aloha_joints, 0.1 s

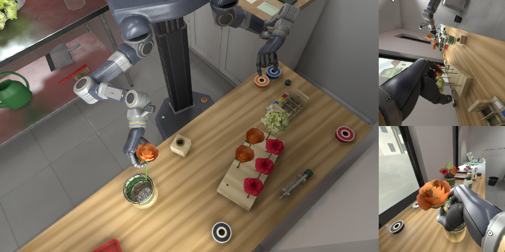R joints 67 80 -72 104 27 -71 109, 608 -378 1116, 74 16 -65, 41 -88 24, 0, tips 18 36 106, 20 53 108, 7 43 67, -10 40 60, -20 39 54. L joints 72 61 -43 114 101 -84 -62, 438 232 1109, 63 -16 -76, -6 97 -25, 48, tips 15 -4 125, 15 -90 126, 6 -44 74, -10 -41 66, -21 -39 60. Torso joints 547. Base. Camera 954 -324 1938, -45 15 -88, 42 90 -6
[1.258, 1.064, -0.744, 1.981, 1.770, -1.462, -1.091, 0.50, 0.015, -0.004, 0.125, 0.015, -0.090, 0.126, 0.006, -0.044, 0.074, -0.010, -0.041, 0.066, -0.021, -0.039, 0.060, 1.177, 1.397, -1.251, 1.807, 0.471, -1.248, 1.902, 0.00, 0.018, 0.036, 0.106, 0.020, 0.053, 0.108, 0.007, 0.043, 0.067, -0.010, 0.040, 0.060, -0.020, 0.039, 0.054, 0.547, 0.000, 0.000, 0.000]

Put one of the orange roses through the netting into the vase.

[1.257, 1.068, -0.742, 1.980, 1.772, -1.462, -1.088, 0.50, 0.015, -0.004, 0.125, 0.015, -0.090, 0.126, 0.006, -0.044, 0.074, -0.010, -0.041, 0.066, -0.021, -0.039, 0.059, 1.195, 1.348, -1.306, 1.800, 0.412, -1.208, 1.947, 0.00, 0.018, 0.040, 0.104, 0.020, 0.049, 0.106, 0.007, 0.043, 0.067, -0.010, 0.040, 0.060, -0.021, 0.039, 0.055, 0.545, 0.000, 0.000, 0.000]
